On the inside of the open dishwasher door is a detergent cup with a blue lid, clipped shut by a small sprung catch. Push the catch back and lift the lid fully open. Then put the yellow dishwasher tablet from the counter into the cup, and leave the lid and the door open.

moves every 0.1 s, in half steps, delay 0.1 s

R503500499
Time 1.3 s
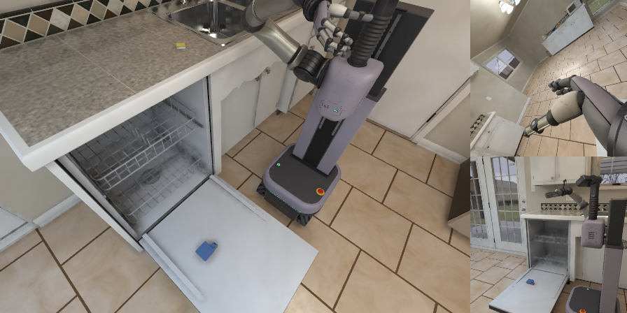C552 R566547368577503436438524426081t513490603i518589604m503590605r489590602e523580473

Rt506503501i500503499m500501500
Rt531522501i501508497m500508499r500503499
Rt549548489i503521488m500521494r499511496
Rt543570472i504527481m500528489r497524487
Rt510575460i504523481m500525486r496526483
Rt489554469i502514486m500518486
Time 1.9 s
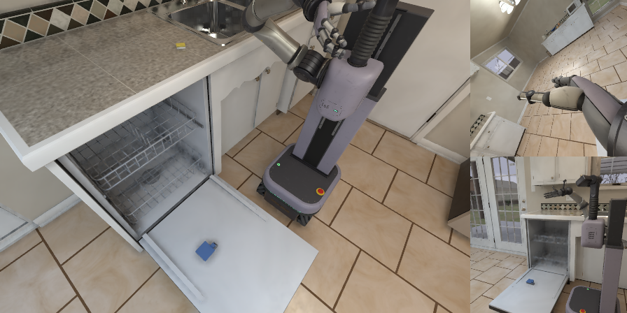C552 R566547368577503436438524426065t562531595i520608594m503609600r488602598e523580473

Rt483529483i501503497m501508493r499507493
Rt492508495i499499501m500502499
Rt494496504i494478517m500483511r500491508
Rt492483510i492450524m500438513r502456517
Rt484471509i494433517m501416483r505424498
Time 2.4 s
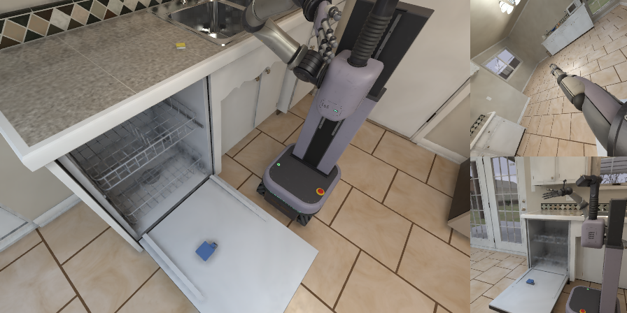C552 R566547368577503436438524426022t551583565i520614589m503622592r486617586e523580473

Rt475463501i497446506m502435464r506428465
Rt477470495m501471465r503459458
Ri501484496m501494485r501489472
Ri501493498m500498494
Rt496496498m500499495r500500495
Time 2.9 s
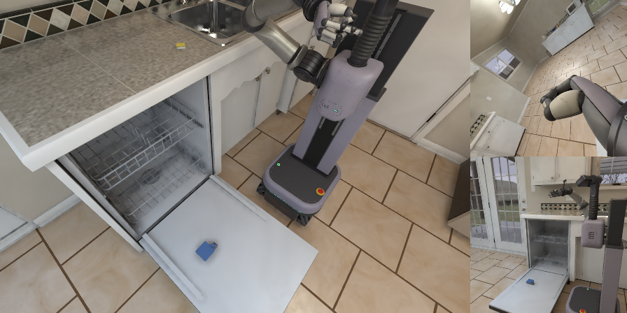C552 R566547368577503436438524426000t523542570i514545606m505537567r492534561e523580473

R493514496503504502500t498498498i500498499
R482540491510512503500t498498499i500498500
R466572487517520506500
R455596485524528510500t499499500i500499500
R448614482529532510500i500501500
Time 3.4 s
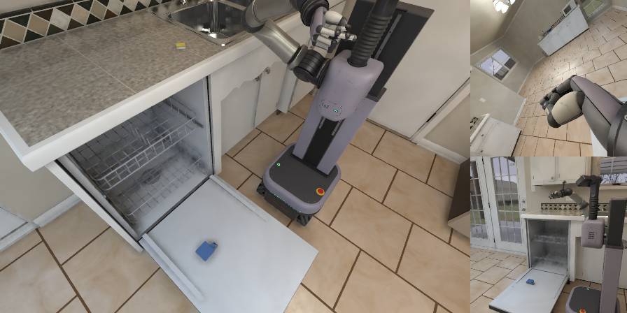C552 R563552367574506433434526430000t518538568i515540604m505536562r491534556e523581474

R444620480530534511500
R442624479530534511500
R442624479532534512500
R442624479531534514500i500501501
R442624479531534514500
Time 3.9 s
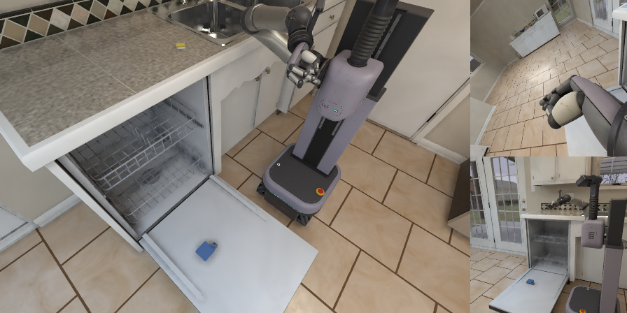C552 R551577363555526421418532453000t518537568i515538604m505536562r491534556e522583476

R443624478529534513500
R443624478528532515500
R443624478526530516500
R443624478525526517500
R443624478523524521500
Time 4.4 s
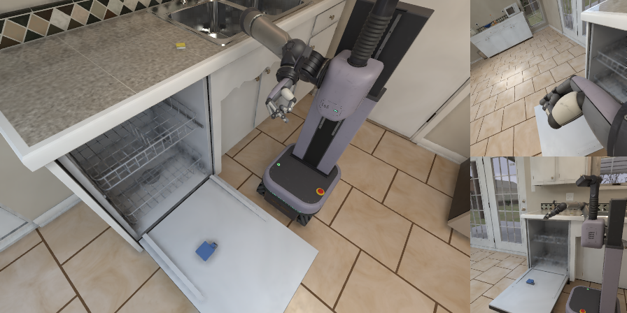C552 R537606358531549419406530482000t518537567i515540604m505536562r491534556e521581468

R443624478522522522500e486510438
R442624476521518524500
R442624476521516524500
R442624476519514526500
R443626478517512526500
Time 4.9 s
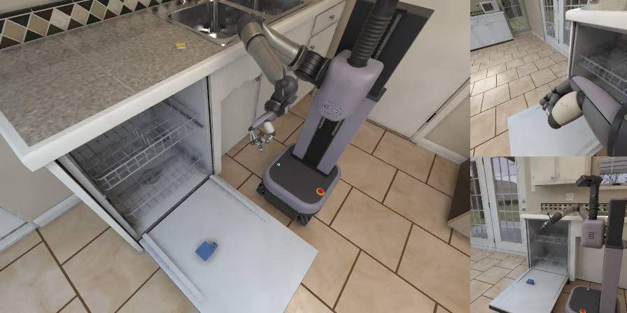C552 R525630354513563424402518498000t518537567i515540604m505536562r491534556e519583457

R443626478516508528500
R442626479515504530500e490550424
R441626478514502532500e492558425
R442626476514500532500e495562427
R443626478513498533500e502570424
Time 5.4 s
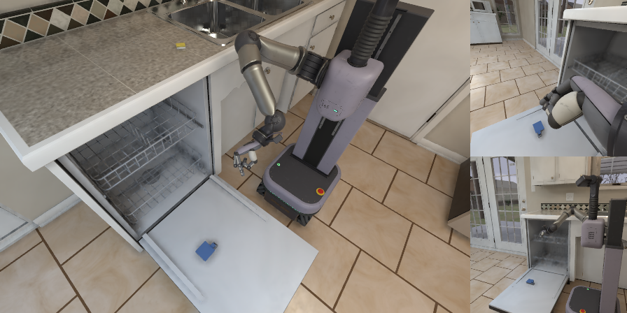C552 R512656350495572431400498505000t518537567i515540604m505536562r491534556e517591442

R443626478513496533500e506578424
R442626479512496535500e510582429
R442626479512496535500e517588429
R443624478513496533500e524596430
R445622479513496533500
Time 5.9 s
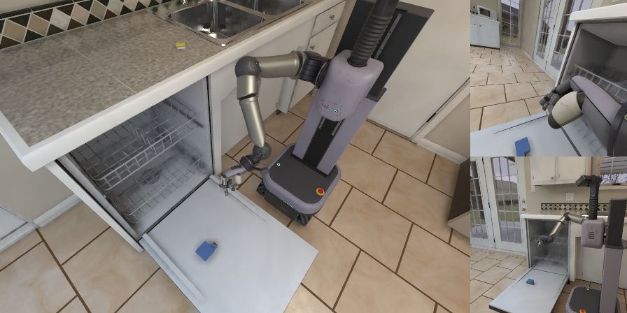C552 R499682346479575438403475501000t518537567i515540604m505536562r491534556e518606426

R453606481510496530500
R462584486509498524500
R476556490505498515500
R487528494502500508500
hold
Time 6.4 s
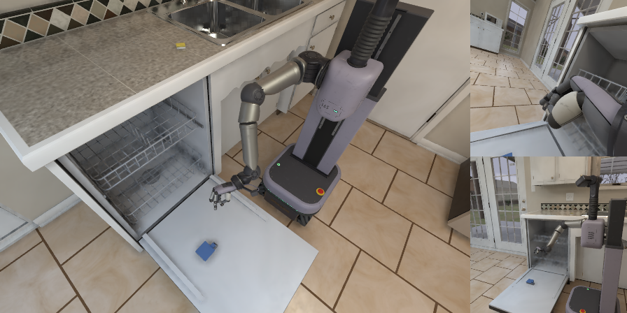C552 R489703342466575443410457496000t518537567i515540604m505536562r491534556e524624416

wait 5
R502496501
hold
hold
hold
hold
R500502500
R500510500e499514502
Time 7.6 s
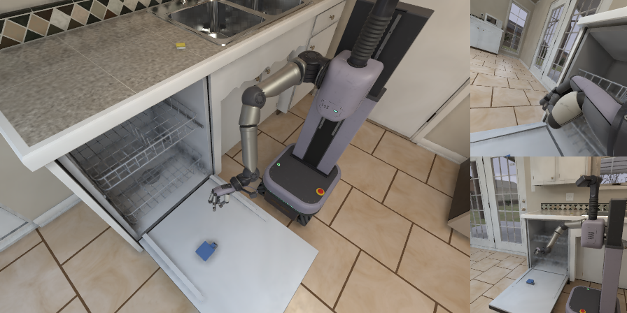C552 R489705342465574443411455497000t518537567i515540604m505536562r491534556e525626415

R502522501e499526502
R502532501e499536502
R502542501e500544500
R503552499e501552498
R503560499e503562499
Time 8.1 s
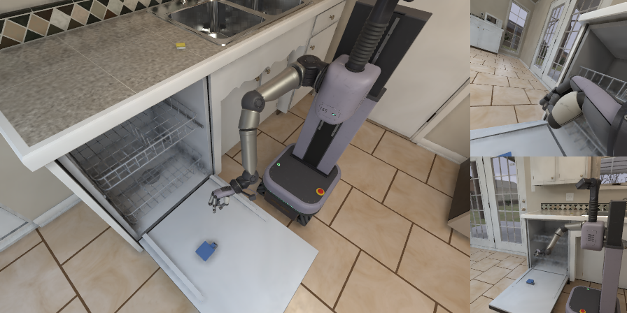C552 R489711342465574443411455497000t518537567i515540604m505536562r491534556e524631416

R501560498e504562498
R500556500e503556499
R501552498e501552498
R502550501e500552500
R502548501e500550500
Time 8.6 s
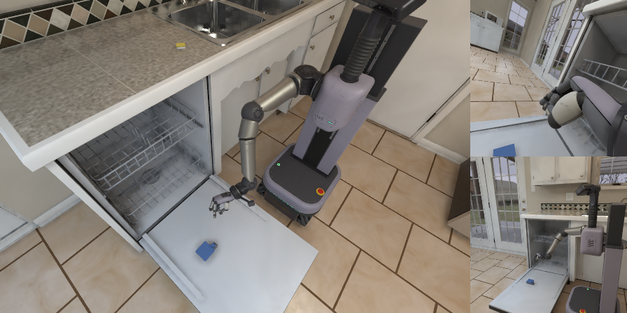C552 R489723342465574443411455497000t518537567i515540604m505536562r491534556e525643415

R502546501e500548500
R502546501e500548500
R501544498e499546502
R500548500e500550500
R500546500e499548502
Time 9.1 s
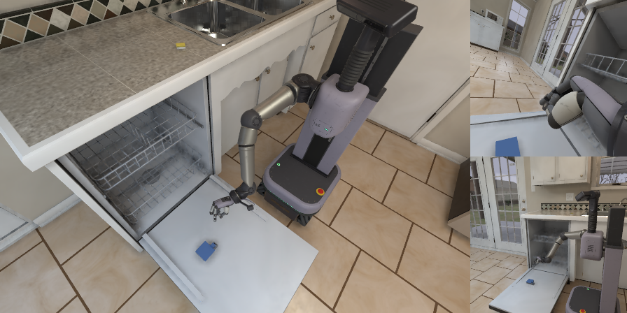C552 R489733342465574443411455497000t518537567i515540604m505536562r491534556e525653415

R502546501e500548500
R503542499e500546500
R502542501e500544500
R500544500e500546500
R500546500e500548500
